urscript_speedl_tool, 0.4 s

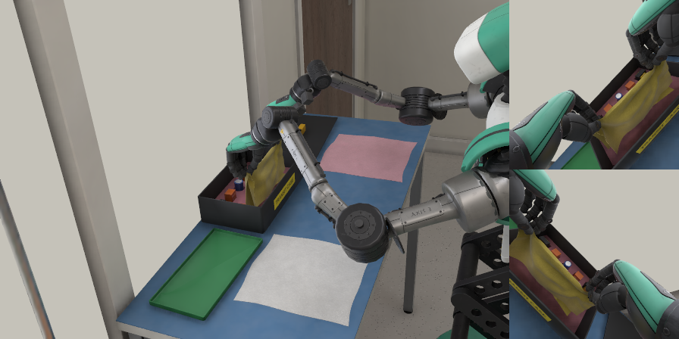R 0 711 1420, -10 100 1, -98 -10 18, 0, tips 15 44 122, 24 53 125, 3 50 124, -13 48 122, -27 49 110. L -74 708 1253, -9 99 7, 77 11 -63, 0, tips 17 -44 123, 17 -57 126, 4 -50 123, -12 -48 122, -27 -50 109. Base. Camera 849, -4 49 87, 100 8 0

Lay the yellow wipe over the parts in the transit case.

speedl(in_tool([-0.003, 0.015, 0.031, -0.04, 0.00, 0.00]), a=5) # right
rq_move(255) # right
set_thumb([0.000, 0.000, 0.000]) # right
set_index([0.000, 0.000, 0.000]) # right
set_middle([0.000, 0.000, 0.000]) # right
set_ring([0.000, 0.000, 0.000]) # right
set_little([0.000, 0.000, 0.000]) # right
speedl(in_tool([-0.004, -0.014, 0.031, 0.03, -0.02, -0.01]), a=5) # left
rq_move(254) # left
set_thumb([0.000, 0.000, 0.000]) # left
set_index([0.000, 0.000, 0.000]) # left
set_middle([0.000, 0.000, 0.000]) # left
set_ring([0.000, 0.000, 0.000]) # left
set_little([0.000, 0.000, 0.000]) # left
set_base([0.000, 0.000, 0.000])
